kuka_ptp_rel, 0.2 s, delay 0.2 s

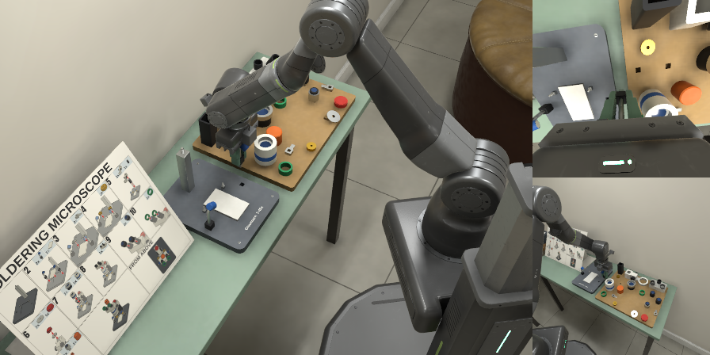R joints -63 52 82 0 46 12, 362 445 54, 0 0 -100, 77 -63 1, 17. Torso joints 417. Base. Camera -688 505 1236, 63 -8 -77, -13 -99 -1

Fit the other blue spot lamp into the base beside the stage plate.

PTP_REL {A1 -0.85, A2 -0.65, A3 1.29, A4 0.09, A5 -1.00, A6 18.36}
GRIP(7.1)
